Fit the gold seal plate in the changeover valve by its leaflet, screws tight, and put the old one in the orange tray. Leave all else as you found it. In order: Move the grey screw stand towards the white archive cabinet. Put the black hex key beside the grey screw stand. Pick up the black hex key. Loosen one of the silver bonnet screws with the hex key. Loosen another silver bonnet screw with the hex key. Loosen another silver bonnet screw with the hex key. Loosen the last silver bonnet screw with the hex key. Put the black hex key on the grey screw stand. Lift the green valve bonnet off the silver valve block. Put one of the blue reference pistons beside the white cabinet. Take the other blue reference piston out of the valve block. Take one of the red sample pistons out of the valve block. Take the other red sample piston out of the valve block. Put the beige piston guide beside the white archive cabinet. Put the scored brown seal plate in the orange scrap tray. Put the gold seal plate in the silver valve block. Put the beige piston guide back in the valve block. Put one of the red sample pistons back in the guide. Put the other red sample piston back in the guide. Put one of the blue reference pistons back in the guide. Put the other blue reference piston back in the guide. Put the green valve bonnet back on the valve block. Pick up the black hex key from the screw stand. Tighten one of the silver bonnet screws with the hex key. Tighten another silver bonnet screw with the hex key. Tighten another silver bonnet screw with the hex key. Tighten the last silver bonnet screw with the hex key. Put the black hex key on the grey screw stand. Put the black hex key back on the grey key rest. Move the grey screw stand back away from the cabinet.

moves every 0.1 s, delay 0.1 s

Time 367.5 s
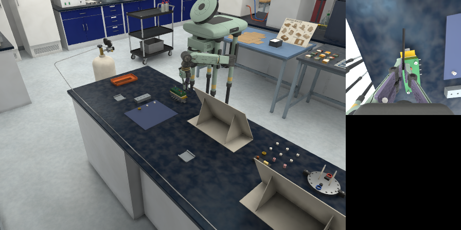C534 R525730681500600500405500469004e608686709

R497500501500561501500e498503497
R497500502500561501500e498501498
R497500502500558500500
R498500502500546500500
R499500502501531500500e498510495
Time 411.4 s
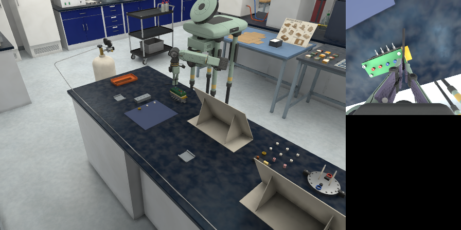C534 R505730703500600500471500596004e593688697

R501495498500474500500e504483508
R502497498499453500500e508474514
R502499498500444501500e507479513
R502500498500441501500
R503500498500441500500e505488508
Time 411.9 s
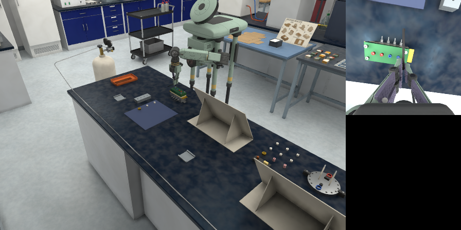C534 R505729702500600500418500557004e595680701

R504500499500442500500e504495505
R503500500500442501500e504500503
R503500501500441500500e503503501
R503500502500442500500e503498503
R503500502501441500500e503497504
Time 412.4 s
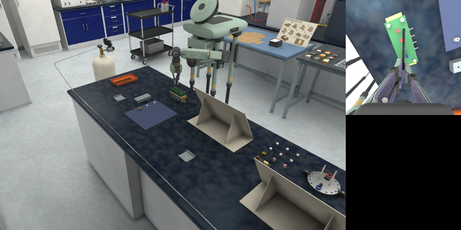C534 R507729702500600500410500456004e597677704

R503500503501441500500e502501501
R501500503500441500500e501500501
R500500503500441500500e501498502
R500500504500442500500e500501500
R500500503500442500500e500501499
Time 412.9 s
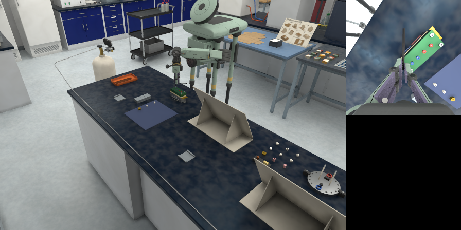C534 R508729704500600500497500400004e598676705

R499500503500442500500e498501498
R498500503500442500500e498501498
R497500502500442500500e497502497
R497500501500442500500e497501497
R497500501500443500500e497497499
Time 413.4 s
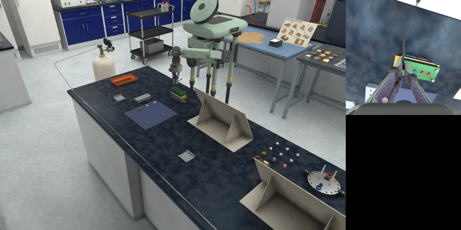C534 R507729705500600500586500449004e597677704

R497500501501442500500e497499498
R497500500501441500500e496501497
R497500499500442500500e497498499
R497500498500444500500e497494502
R498499499500456500500e498502498
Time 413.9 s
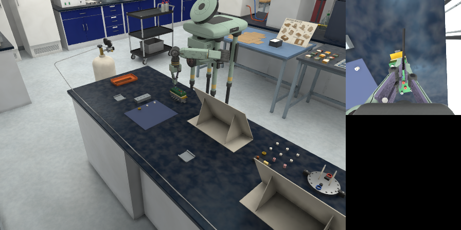C534 R505729705500600500586500550004e596676703

R499500499500470500500e498505497
R499503499500484500500
R500506500
R500505500
hold
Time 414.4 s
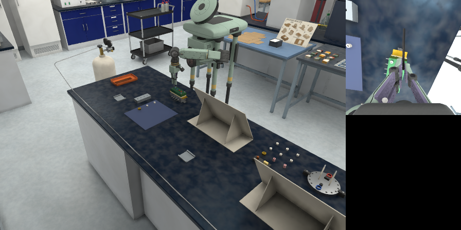C534 R505731705500600500562500579004e595677703

R500502499500500500500
hold
R500501500500502500500
R500501500500514500500
R501500501500528500500
R502500501500544500500
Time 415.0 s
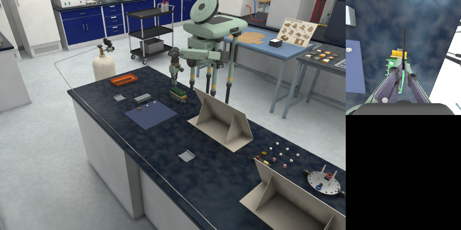C534 R505730705500600500571500570004e595678702

R503500501500555500500
R503500500500560500500e499519492
R504500500500562501500e502508499
R504500499499562501500e505506501
R503500498499561500500e503502501
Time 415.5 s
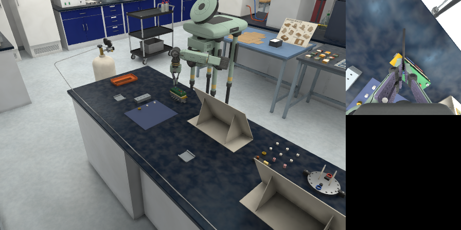C534 R507730705499600500594501465004e595688698

R503500497500561500500e501501501
R502500496500561500500e502501501
R502500496499561500500e503498502
R501500496499562500500e502496502
R500500496499561500500e501498501
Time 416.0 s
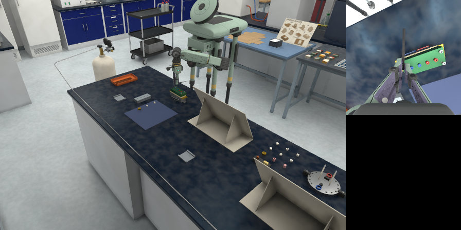C534 R508731704500600500521500402004e596689699

R499500495500561500500e501497501
R499500496500561500500e501492503
R498501496499561501500e501498501
R497500497499560501500e498502498
R497500497499560500500e497498499
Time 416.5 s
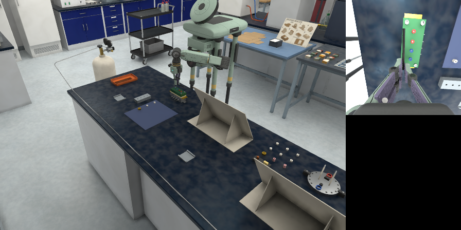C534 R508731702500600500421500439004e596687699

R496500498499561500500e497495500
R496500499499561500500e497499498
R496500500499561500500e497499498
R496500500500561500500e496503496
R497501501500561501500e497501498
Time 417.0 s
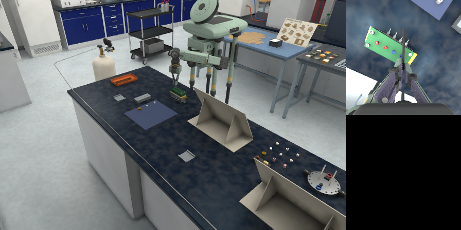C534 R506731702500600500410500544004e594687698

R497500501500559501500e497507496
R498500501499547501500
R499500501499531500500
R499498500
R500495499499498500500
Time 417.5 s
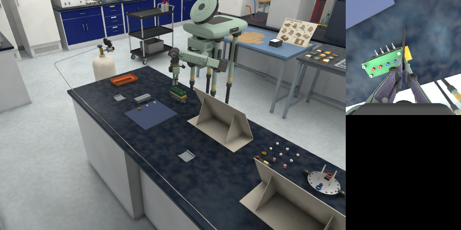C534 R505731703500600500470500596004e592691696

R500495498499475501500
R501498498500453501500e509475513
R503500498501442500500
R503500498500442500500e507479512
R503500498500442500500
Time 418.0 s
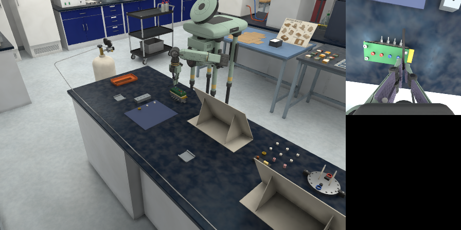C534 R505729702500600500417500556004e594683700

R503500500500442500500e505489508
R504499501500442500500e505492507
R503499501500443500500e504497504
R503500501500442500500e503502501
R503500502500442500500e503502501
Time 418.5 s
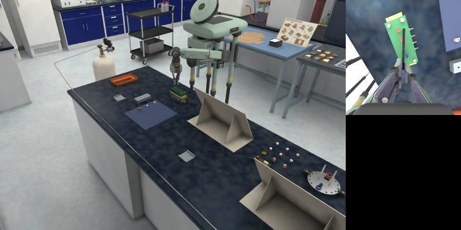C534 R507729702500600500411500455004e597677704

R502500503500442500500e504498503
R501500503500442500500e502502500
R501500503500441500500e501503499
R500500503500442500500e501499501
R499500503500443500500e500499500
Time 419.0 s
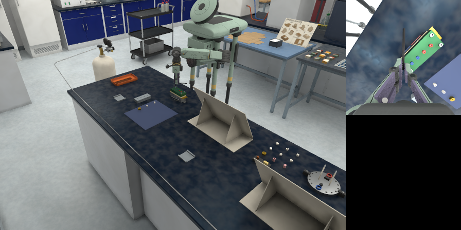C534 R508729703500600500496500400004e598678704

R499500503500442500500e499501499
R498500503500441500500e499498500
R498500503500442500500e498498499
R497500502500443500500e497501497
R497500501500443500500e497499498
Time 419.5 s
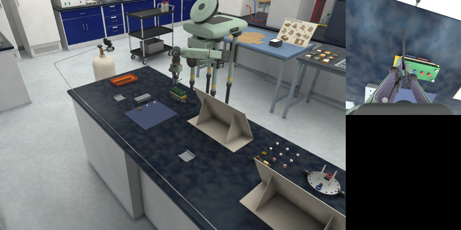C534 R507729705500600500586500449004e597677704

R497500500501442500500e497500498
R496500500500440500500e497502496
R496500499500441500500e496499498
R497500498500444500500e497501498
R498500498500456500500e499500499
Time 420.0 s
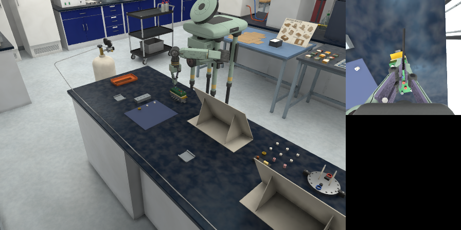C534 R505729705500600500586500551004e595677703

R499500499500471500500
R500503500500485500500
R500506500
hold
hold
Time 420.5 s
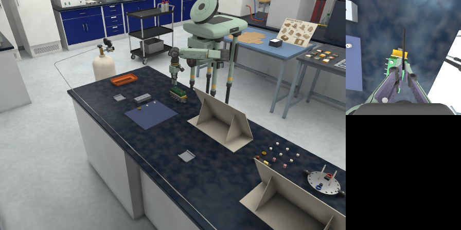C534 R505731705500600500562500579004e595675703

hold
R500501500500513500500
R501500500500529500500
R502500501500543500500e499525488
R503500501500552501500
R503500500500555501500e500521492
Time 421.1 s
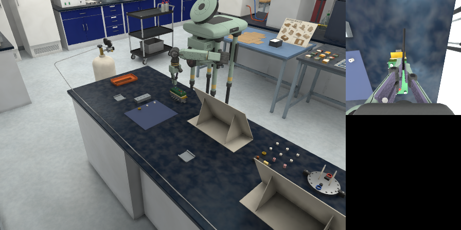C534 R505731705500600500586500551004e595681700

R503500500499557500500e500512496
R503501499499557500500e502502501
R503501498499556500500e504496504
R503500497500556500500e503499502
R502500497499556500500e503499502
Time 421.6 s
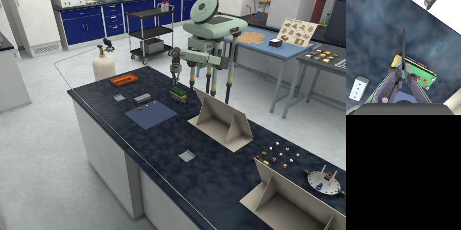C534 R507731705500600500589500453004e596687699

R502500496499557500500e502503500
R501500496499556501500e502501501
R501500496500550501500e501501501
R500500496499543500500e501496502
R499500496499541500500e501495502
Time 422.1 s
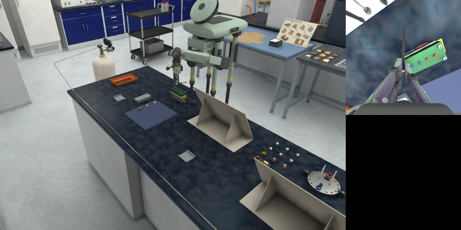C534 R508731704500600501511501401004e597688699

R499500497499539500500e501495502
R499500497500539501500e500503499
R499500497500539501500e500498501
R498500497499539500500
R498500497499539500500e499498500
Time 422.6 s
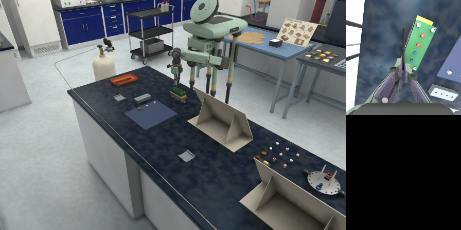C534 R508731703500600501442501419004e597687700

R498500497499539500500e499498500
R498500498500539501500e499501499
R498500498499539501500e500497501
R498500498499539500500
R497500499499539500500e497503497
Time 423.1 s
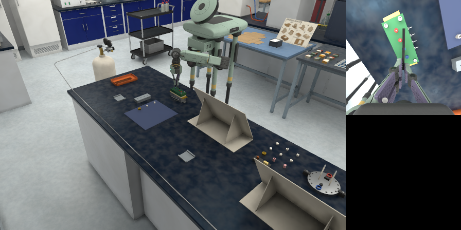C534 R507731702500600501403500477004e596687699

R497500499499538500500e498498499
R498500499499539501500e498501499
R498500499499538500500e499497500
R498500499499530500500e500493502
R500500500500496500500e499502499
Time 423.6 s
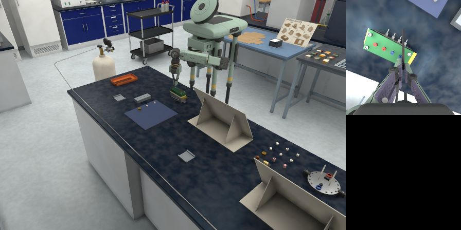C534 R506731702500600501411500545004e594687698

Re500506498
hold
hold
hold
R500497500
R500493500499496500500
